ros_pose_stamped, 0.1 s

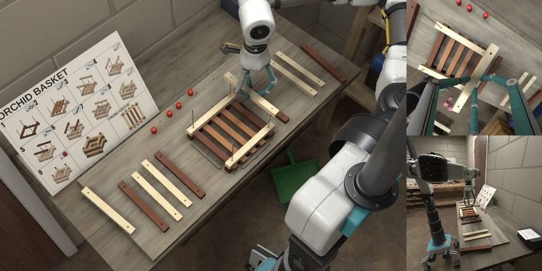R 419 -242 161, -1 -4 -100, 0 -100 4, 26, tips 0 -17 199, 18 10 199, -17 10 200. Base. Camera -75 430 1264, 38 -36 -85, -70 -71 -1
pose: {position: {x: 0.4185, y: -0.2418, z: 0.1612}, orientation: {x: 1.000, y: -0.002, z: -0.004, w: 0.022}}
gripper: {position: 0.0257}
thumb: {thumb_x: 0.0000, thumb_y: -0.0173, thumb_z: 0.1986}
index: {index_x: 0.0178, index_y: 0.0101, index_z: 0.1993}
middle: {middle_x: -0.0173, middle_y: 0.0103, middle_z: 0.1999}
base: {forward: 0.0000, left: 0.0000, turn_left: 0.000}

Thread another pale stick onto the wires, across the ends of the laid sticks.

pose: {position: {x: 0.4182, y: -0.2416, z: 0.1470}, orientation: {x: 1.000, y: -0.002, z: -0.004, w: 0.022}}
gripper: {position: 0.0111}
thumb: {thumb_x: 0.0000, thumb_y: -0.0017, thumb_z: 0.1937}
index: {index_x: 0.0119, index_y: -0.0022, index_z: 0.1957}
middle: {middle_x: -0.0120, middle_y: -0.0017, middle_z: 0.1973}
